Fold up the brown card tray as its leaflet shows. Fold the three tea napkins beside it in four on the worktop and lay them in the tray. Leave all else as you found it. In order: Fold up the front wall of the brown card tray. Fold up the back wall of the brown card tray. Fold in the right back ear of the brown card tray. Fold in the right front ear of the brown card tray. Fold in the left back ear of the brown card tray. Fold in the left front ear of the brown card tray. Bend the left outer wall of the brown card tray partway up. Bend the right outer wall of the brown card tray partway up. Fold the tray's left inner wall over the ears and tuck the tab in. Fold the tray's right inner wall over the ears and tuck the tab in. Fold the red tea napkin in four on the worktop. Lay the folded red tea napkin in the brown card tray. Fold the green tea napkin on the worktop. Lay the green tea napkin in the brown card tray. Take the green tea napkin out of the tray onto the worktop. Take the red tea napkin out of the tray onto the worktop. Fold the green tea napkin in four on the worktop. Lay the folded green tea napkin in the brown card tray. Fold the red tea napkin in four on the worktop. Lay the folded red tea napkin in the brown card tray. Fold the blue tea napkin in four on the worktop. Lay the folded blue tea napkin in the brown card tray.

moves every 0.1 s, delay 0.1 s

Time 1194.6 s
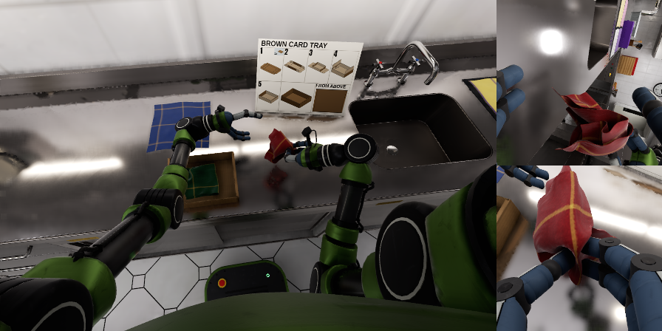C562 R535660349468571562586495550001t500489645i512507646m488506646e549657248 L502670383592538513537407506099t500559646i512443647m488442647e442638292

R500499499
hold
hold
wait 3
L499497498498500501500t500496500i500504500m500505500
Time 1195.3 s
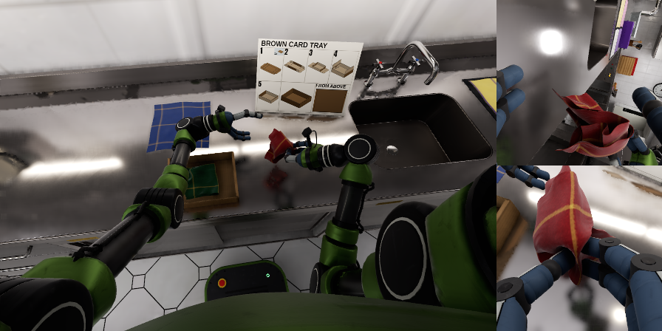C562 R535660349468571563586495550001t500489645i512507646m488506646e549657248 L502670383592538513537407506099t500559646i512443647m488442647e442638292

R499499498 L498496498495500501500t500489500i500511500m500512500
R499499497 L497494498493501502500t500489500i500511500m500512500
R499499497501499499500 L496493497492501502500t500489500i500511500m500512500
R499500497 L496493496492501502500t500489500i500511500m500512500
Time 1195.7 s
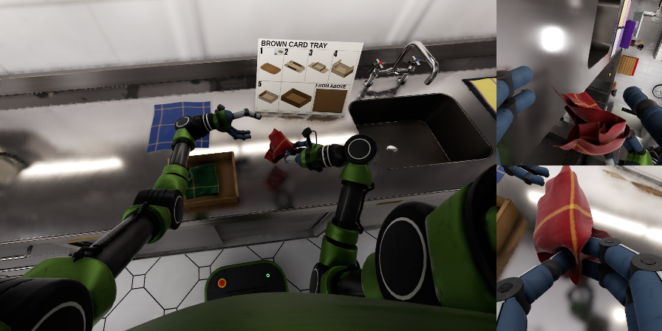C562 R535660349468571563586495550001t500489645i512507646m488506646e549657248 L501669383591539511538408510078t500548646i512453647m488453647e442638292

R500500497 L496493496492501501500t500489500i500511500m500512500
R500500497 L497493496491501502500t500488500i500512500m500512500
R500499497501500500500 L497492497490502502500t500488500i500512500m500512500
R499499497 L497492496489502502500t500488500i500512500m500511500
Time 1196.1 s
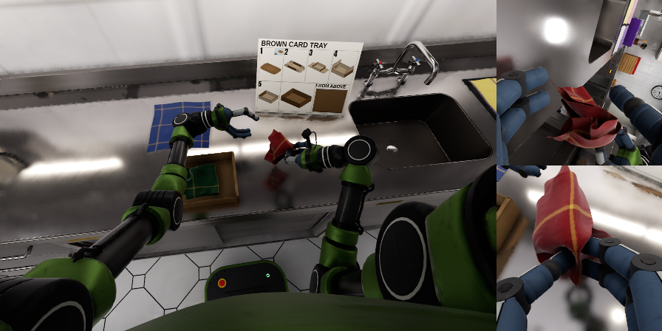C562 R535660349468570563586494551001t500489645i512507646m488506646e549657247 L500667382591542506540410518051t500535646i512466647m488467647e441639291

R499499496 L497492496489502502500t500497499i500503499m500503499
R499499496501499500500 L497492495489502502500t500493498i500506499m500506499
R499499496501499499500 L497492495488502503500t500498500i500502500m500501500
R499499496 L497492495487502503500t500494499i500505499m500504500
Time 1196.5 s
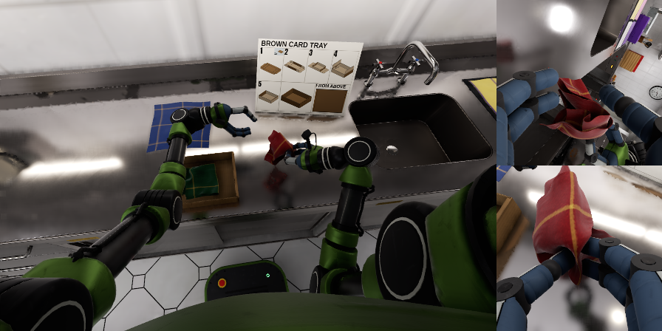C562 R534660348467570564586493551001t500489645i512507646m488506646e549657246 L499665381590544499543414528033t500525645i512474646m488476646e441639291

R499500496 L498493495487502503500t500499501i500502500m500501501
R499500496501500500500 L498494494486502503500t500498500i500503500m500502500
R499500496501499500500 L499494494486502503500t500501501i500500501m500500501
R500499496502499499500 L499495494485502503500
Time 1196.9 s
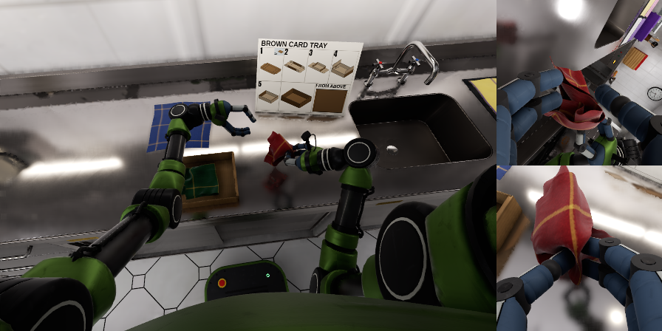C562 R534660347468570564585492551001t500489645i512507646m488506646e549657245 L499663379588547490546420539028t500523645i512478646m488477647e441638292

R500499496 L500496494485502504500
R500499495 L501498494485503505500
R499499495501499500500 L502498493485503507500
R499499495501499500500 L502499493485504507500
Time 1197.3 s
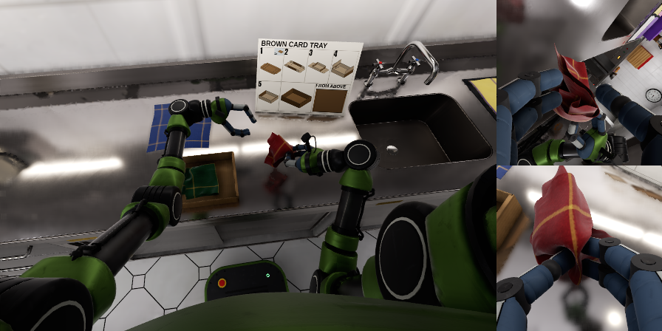C562 R534660346468569565585491552001t500489645i512507646m488506646e548657244 L499662378585548480551430550030t500524646i512477647m488477647e441637293

R499500496 L502499492486504508500
R499500496501499499500 L503499492486504508500
R499500496 L503499492486504508500
R499499495502499499500 L503499492486503507500
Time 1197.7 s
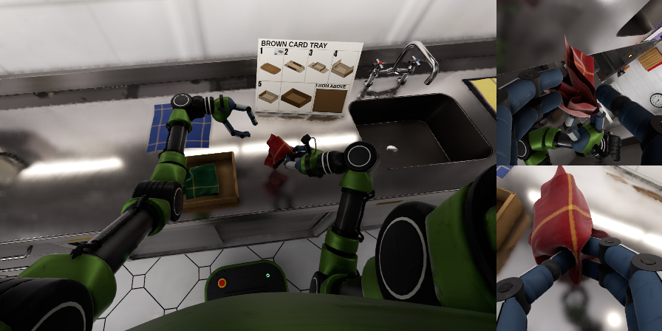C562 R534660345467569565584490553001t500489645i512507646m488506646e548657242 L499662375580551469559443557030t500524646i512477647m488477647e442635296

R499499495 L503499492486503507500
R499499495 L504499492487503507500
R499499496 L505499492487504507500
R499499496501500500500 L505499492488503507500
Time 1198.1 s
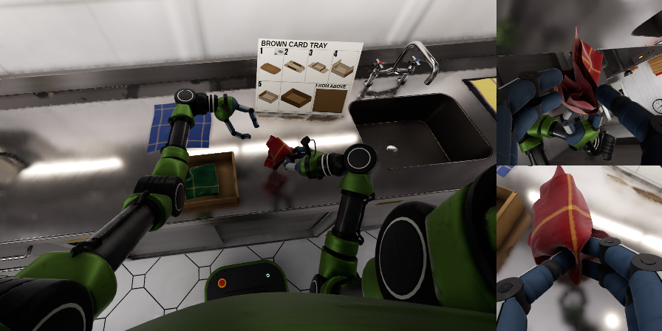C562 R534660344467568566584489553001t500489645i512507646m488506646e548657241 L500662373575551459564457563030t500524646i512477647m488477647e443633298

L505499492489503506500
R500500496501499499500 L505499492489503506500
R500500496501499499500 L505500492490503506500
R499500496 L505499492490503505500
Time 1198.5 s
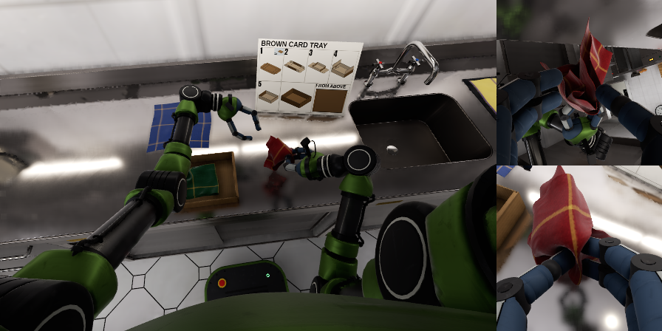C562 R534660343467567566584488554001t500489645i512507646m488506646e547657240 L502662370570551450569469565030t500524646i512477647m488477647e445631301

L505500493491502505500
R499499497501500500500 L505499493491502505500
R499499497 L504500493492502505500
R499499497501499500500 L504500493492502504500
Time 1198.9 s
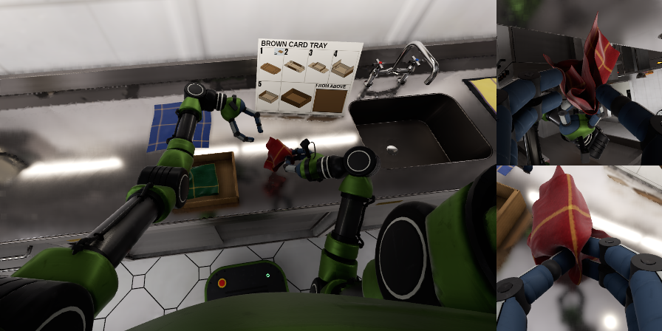C562 R533660343467567567583487554001t500489645i512507646m488506646e547657239 L503663368566549443572480566030t500524646i512477647m488477647e446629303

R499499497 L504500493493502504500
R500499497501499499500 L505500494493502504500
R500499497 L505500494493502504500
hold
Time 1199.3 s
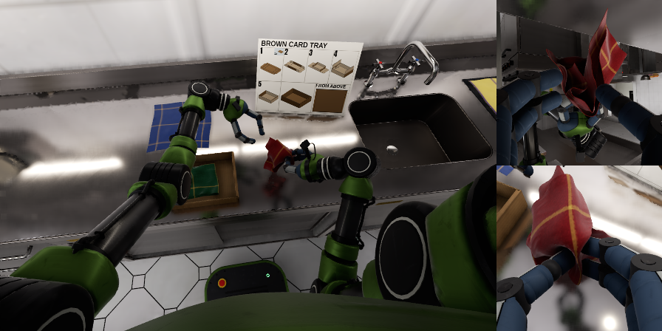C562 R533660342467567567583487554001t500489645i512507646m488506646e547656238 L505663367562547438574489566030t500524646i512477647m488477647e448627304

hold
hold
hold
L500500497t500495500i500505500m500506500
L502501495t500494500i500506500
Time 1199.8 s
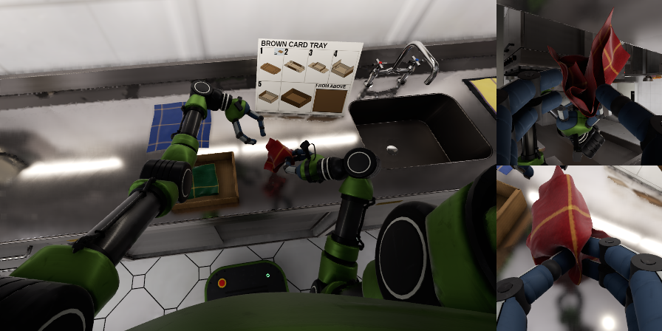C562 R533660342467567567583486554001t500489645i512507646m488506646e547656238 L505663366561546435575492565029t500524646i512477647m488477647e449626305

L504503494t500494500i500506500m500507500
L505504493t500498499i500502499m500503499
L505505492t500495498i500504498m500505498
L506506491t500498500i500503500m500502500
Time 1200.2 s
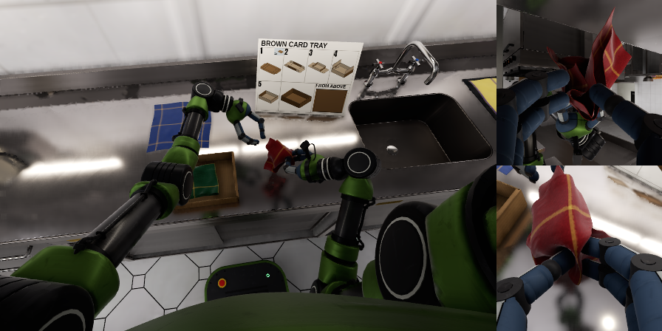C562 R533660342467567567583486554001t500489645i512507646m488506646e547656238 L507664365561546435575492565017t500517645i512483646m488484647e449627304

L506506491t500497499i500503499m500503499
L506505491t500494498i500505499m500505498
L505505492t500500501i500500501m500499500
L504504493i500499501
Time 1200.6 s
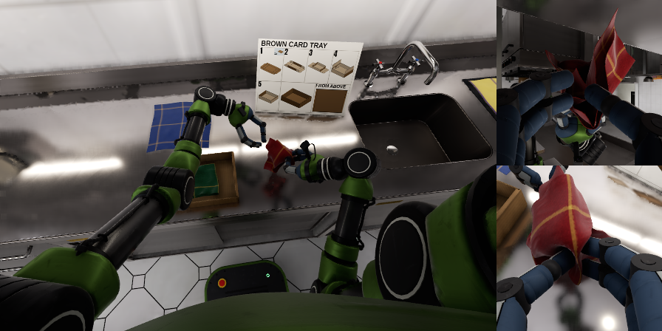C562 R533660342467567567583486554001t500489645i512507646m488506646e547656238 L509666362561546435575492565007t500512644i512487645m488489645e450629302

L503502495
hold
Lt500501500
hold
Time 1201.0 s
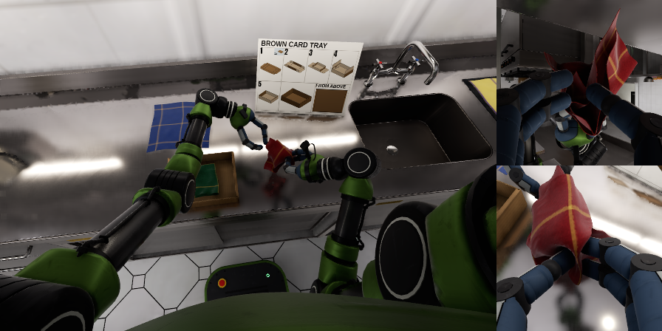C562 R533660342467567567583486554001t500489645i512507646m488506646e547656238 L510667361561546435575492565012t500515646i512486647m488486646e450630301

hold
L501500497
L503501495
L505503492
L506503491
L507504489
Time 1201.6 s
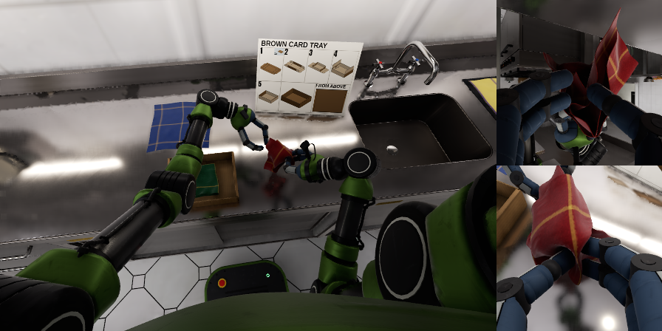C562 R533660342467567567583486554001t500489645i512507646m488506646e547656238 L511667360561546435575492565013t500516646i512486647m488486646e450631300

L508504489
L508504488
L508504489
L507503490
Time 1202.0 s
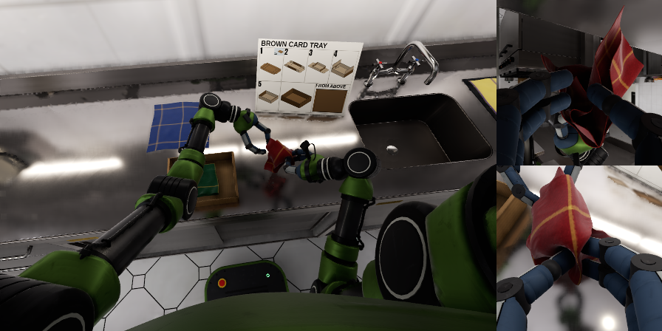C562 R533660342467567567583486554001t500489645i512507646m488506646e547656238 L513669357561546435575492565013t500516646i512486647m488486646e451633297

L506502492
L504501494
hold
hold
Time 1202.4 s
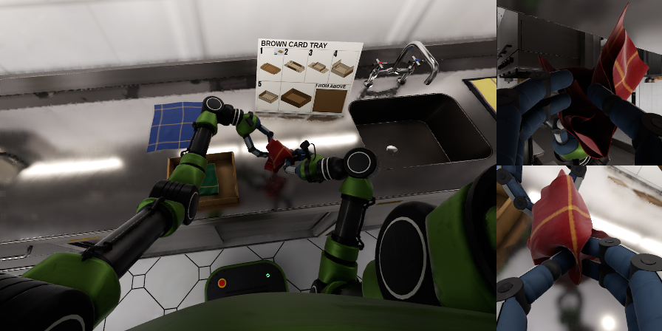C562 R533660342467567567583486554001t500489645i512507646m488506646e547656238 L515670355561546435575492565013t500516646i512486647m488486646e452635295

hold
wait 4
L501500497
L502501496
L504502493
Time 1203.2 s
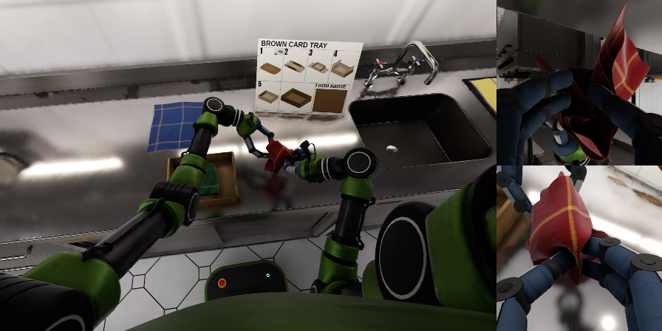C562 R533660342467567567583486554001t500489645i512507646m488506646e547656238 L515670355561546435575492565013t500516646i512486647m488486646e452635295

L505503492
L506503490
L506503490
L505503491
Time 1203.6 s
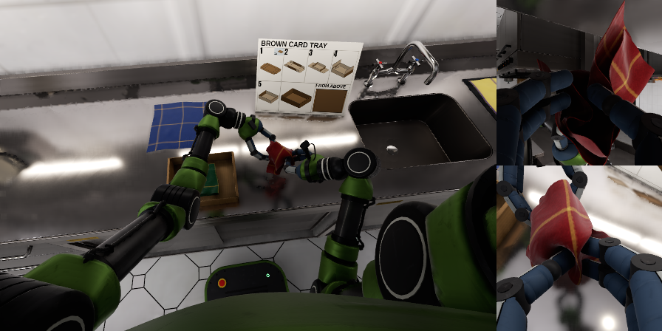C562 R533660342467567567583486554001t500489645i512507646m488506646e547656238 L517671352561546435575492565013t500516646i512486647m488486646e452637293

L504503493
L503502495
hold
hold
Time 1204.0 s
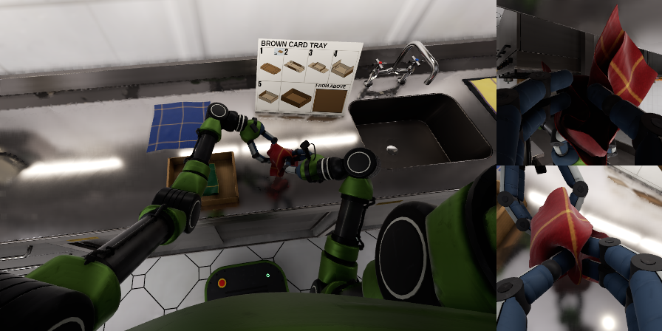C562 R533660342467567567583486554001t500489645i512507646m488506646e547656238 L519672351561546435575492565013t500516646i512486647m488486646e453638291

hold
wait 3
Lt500499500i500501500
Lt500495500i500505500m500504500
hold
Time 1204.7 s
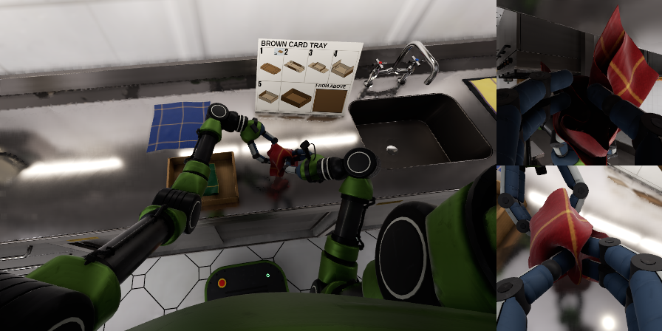C562 R533660342467567567583486554001t500489645i512507646m488506646e547656238 L519672350561546435575492565013t500515646i512486647m488486646e453638291

Lt500495500i500505500m500504500
Lt500495500i500505500m500504500
Lt500495500i500505500m500504500
Lt500495500i500505500m500505500
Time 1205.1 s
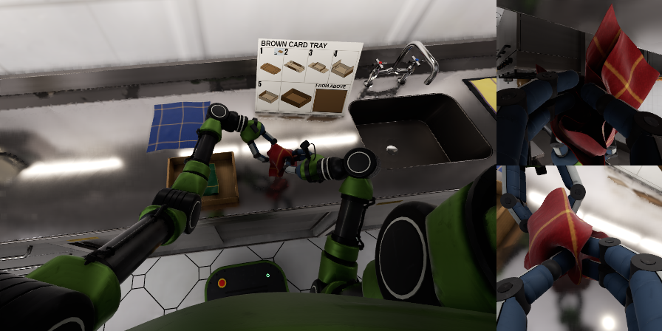C562 R533660342467567567583486554001t500489645i512507646m488506646e547656238 L519672350561546435575492565001t500509646i512492647m488490646e453638291

Lt500495500i500505500m500505500
Lt500495500i500505500m500505500
Lm500506500
Lt500497499i500502499m500505499
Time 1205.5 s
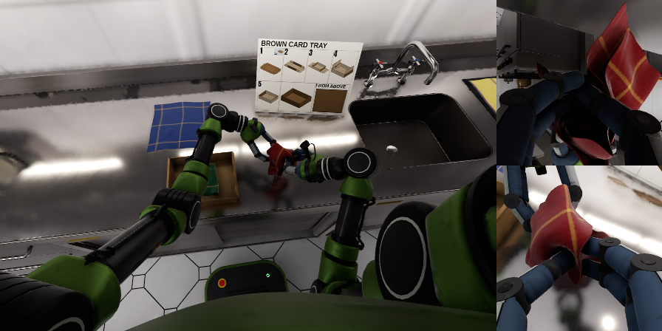C562 R533660342467567567583486554001t500489645i512507646m488506646e547656238 L519672350561546435575492565000t500505647i512496648m488493647e453638291

Lt500492496i500506497m500506497
Lt500487494i500509496m500509495
Lt500485492i500511495m500511494
Lt500486493
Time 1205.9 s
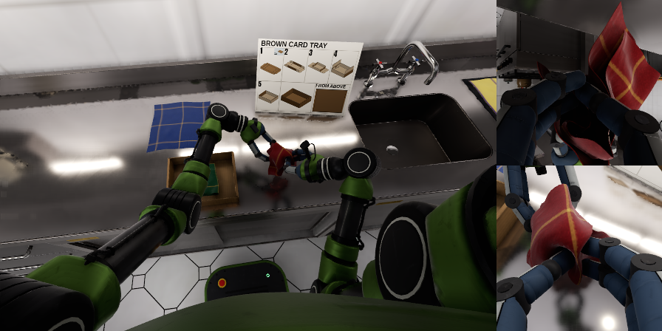C562 R533660342467567567583486554001t500489645i512507646m488506646e547656238 L519672350561546435575492565000t500505647i512497647m488494648e453638291

Lm500512495
hold
hold
hold
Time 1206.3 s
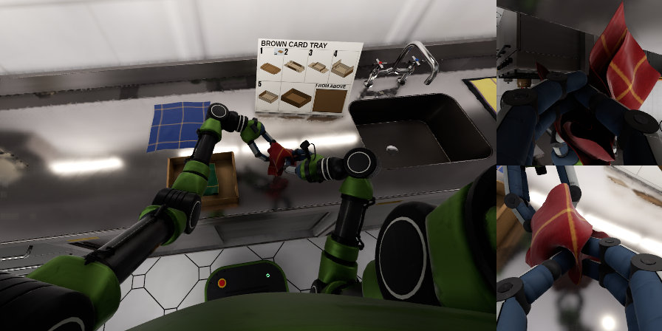C562 R533660342467567567583486554001t500489645i512507646m488506646e547656238 L519672350561546435575492565000t500504646i512498647m488493647e453638291

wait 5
L498500500
L496500502
L494501504
L493501505
L492502506
L491502507
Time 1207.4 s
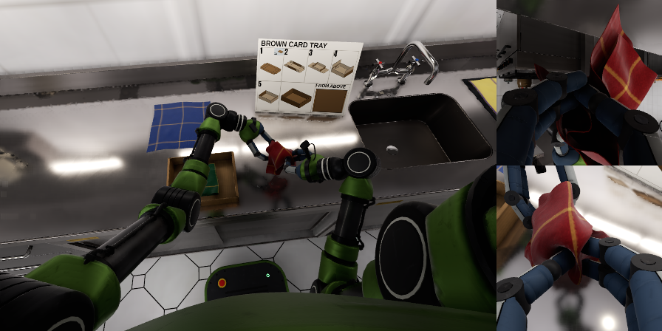C562 R533660342467567567583486554001t500489645i512507646m488506646e547656238 L517673352561546435575492565000t500504646i512498647m488493647e453637292

L491502507
L491502507
L492502506
L493502505
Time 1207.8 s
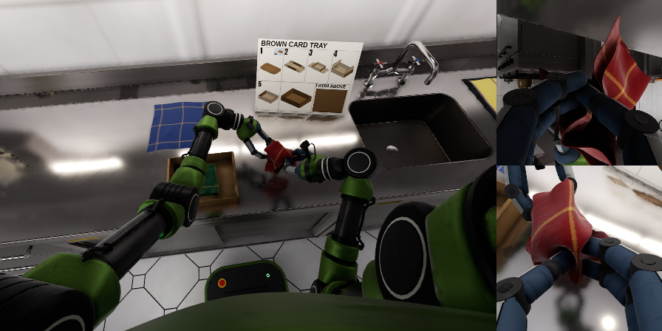C562 R533660342467567567583486554001t500489645i512507646m488506646e547656238 L515674354561546435575492565000t500504646i512498647m488493647e452636294

hold
hold
hold
hold
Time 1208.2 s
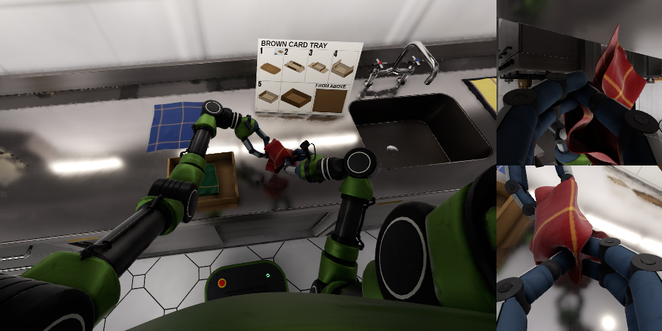C562 R533660342467567567583486554001t500489645i512507646m488506646e547656238 L513674356561546435575492565000t500504646i512498647m488493647e451634296

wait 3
L499502499
L498504500
L497506500
L497506500
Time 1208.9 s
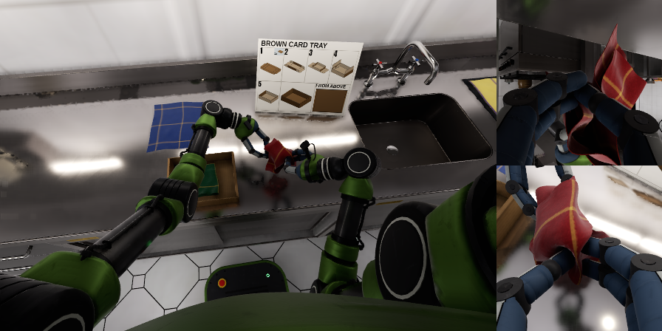C562 R533660342467567567583486554001t500489645i512507646m488506646e547656238 L513675356561546435575492565000t500504646i512498647m488493647e451634296

L497507500
L497507500
L497507500
L497507500
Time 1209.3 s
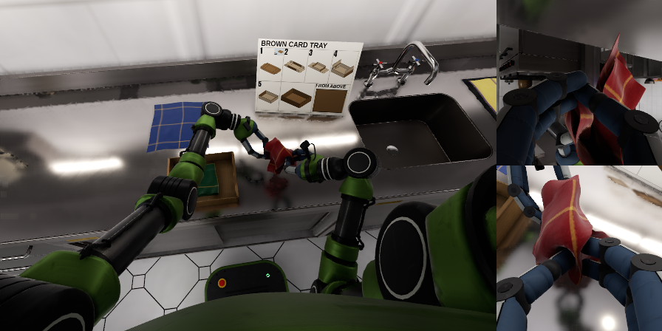C562 R533660342467567567583486554001t500489645i512507646m488506646e547656238 L512677356561546435575492565000t500504646i512498647m488493647e451633298

L497507500
L497506501
L497506501
L497506501
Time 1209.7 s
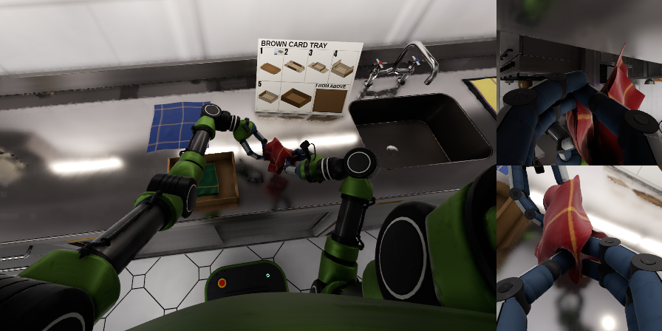C562 R533660342467567567583486554001t500489645i512507646m488506646e547656238 L512680357561546435575492565000t500504646i512498647m488493647e451632299

L496507500
L496507500
L496507500
L497506500
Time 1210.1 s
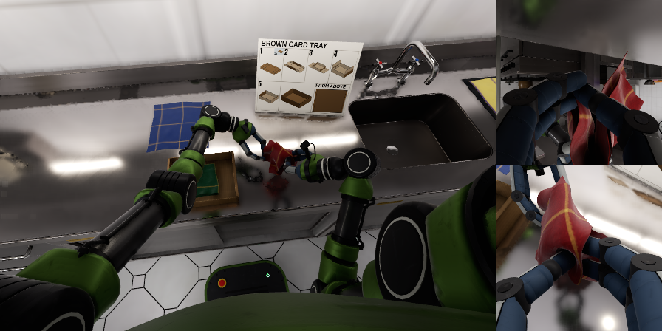C562 R533660342467567567583486554001t500489645i512508646m488506646e547656238 L511682357561546435575492565000t500504646i512498647m488493647e451630300

L497506500
L497506500
L497506500
L497507500
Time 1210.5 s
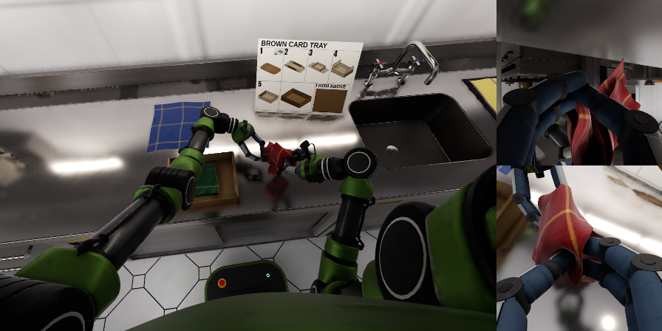C562 R533660342467567567583486554001t500489645i512508646m488506646e547656238 L510684358561546435575492565000t500504646i512498647m488493648e451629302

L497506500
L497507500
L496507500
L497505500
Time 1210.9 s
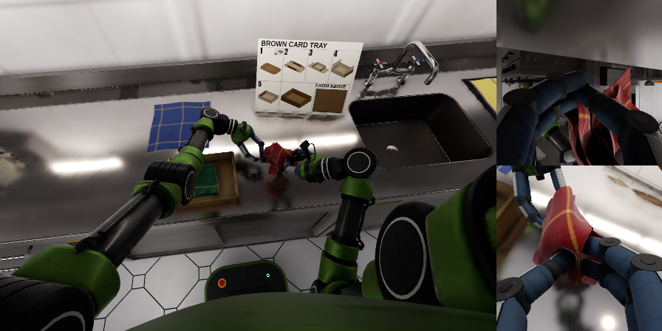C562 R533660342467567567583486554001t500489645i512508646m488506646e547656238 L509686358561546435575492565000t500504646i512498647m488493648e451626305

hold
hold
hold
hold
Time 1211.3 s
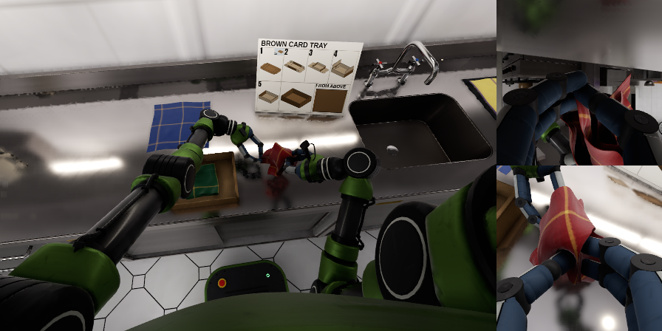C562 R533660342467567567583486555001t500489645i512508646m488506646e547656238 L509688359561546435575492565000t500504646i512498647m488493648e451623307

hold
hold
hold
hold
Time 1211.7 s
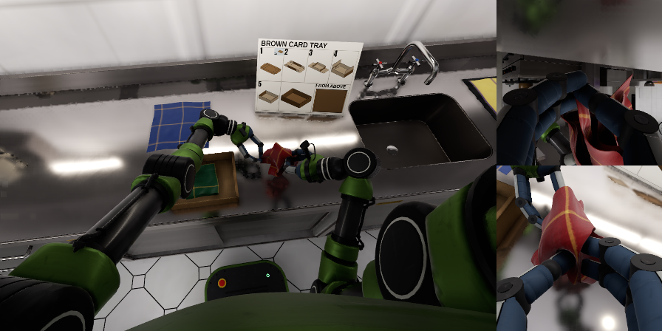C562 R533660342467567567583486555001t500489645i512508646m488506646e547656238 L509688359561546435575492565000t500504646i512498647m488493648e451623307

hold
hold
hold
hold
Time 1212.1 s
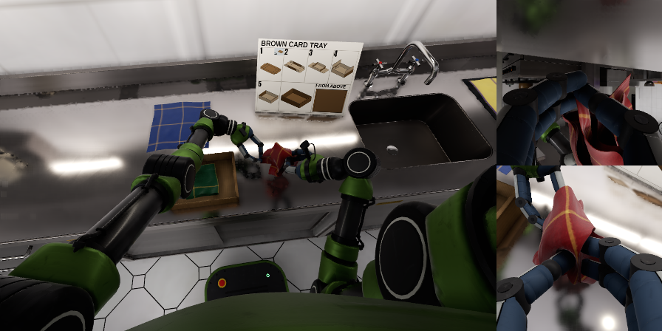C562 R533660342467567567583486555001t500489645i512508646m488506646e547656238 L509688359561546435575492565000t500504646i512498647m488493648e451623307

hold
L500498497t500489495i500507497m500509496
L501498497t500503498i500494499m500497498
L502498496t500518499i500481500m500484499
L502497496t500523500i500476500m500478500
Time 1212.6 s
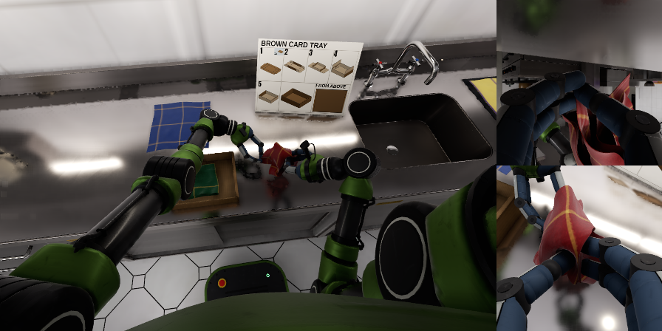C562 R533660342467567567583486555001t500489645i512508646m488506646e547656238 L509688358561546435575492565000t500505645i512495646m488492647e451624307

L502496496t500523500i500477500m500479500
L501496497t500514500i500486500m500488500
L501495498
L500494498
